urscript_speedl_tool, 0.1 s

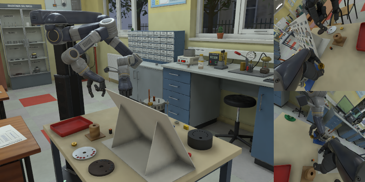R -212 338 1117, 0 100 0, 97 0 23, 23, tips 15 20 124, 15 73 125, 6 44 74, -10 40 66, -21 39 60. L -91 411 1205, 0 100 -1, -7 1 100, 9, tips 15 -31 124, 16 -64 125, 6 -45 63, -10 -42 56, -22 -42 51. Base. Camera 1360, -1 28 96, 100 3 0

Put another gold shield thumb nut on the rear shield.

speedl(in_tool([0.000, 0.000, 0.000, 0.00, 0.00, 0.00]), a=5) # right
rq_move(195) # right
set_thumb([0.000, 0.000, 0.000]) # right
set_index([0.000, 0.000, 0.000]) # right
set_middle([0.000, 0.000, 0.000]) # right
set_ring([0.000, 0.000, 0.000]) # right
set_little([0.000, 0.000, 0.000]) # right
speedl(in_tool([-0.212, 0.001, -0.095, 0.01, 0.01, -0.04]), a=5) # left
rq_move(255) # left
set_thumb([0.000, 0.000, 0.000]) # left
set_index([0.000, 0.000, 0.000]) # left
set_middle([0.000, 0.000, 0.000]) # left
set_ring([0.000, 0.000, 0.000]) # left
set_little([0.000, 0.000, 0.000]) # left
set_base([0.000, 0.000, 0.00])
